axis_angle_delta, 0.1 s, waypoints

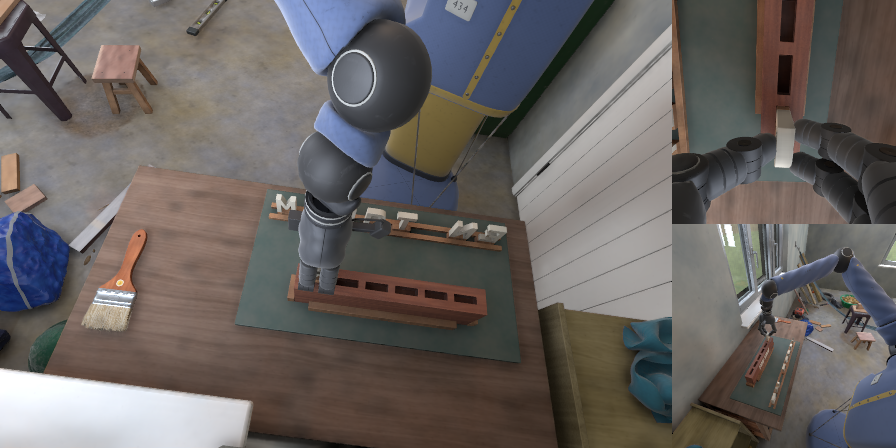R 819 -57 179, 5 0 -100, 94 34 5, 9, tips 0 -16 176, 15 15 178, -15 15 178. Base. Camera 1011 18 736, -44 -14 -89, -45 89 8

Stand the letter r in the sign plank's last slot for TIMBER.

position: -0.1 0.0 -0.4; rotation: 0.22 0.96 0.15 0.7; gripper: 0.0; thumb: 0.0 1.4 -0.6; index: 0.0 -1.1 -0.4; middle: 0.0 -1.2 -0.4
base: 0.1 0.0 0.0
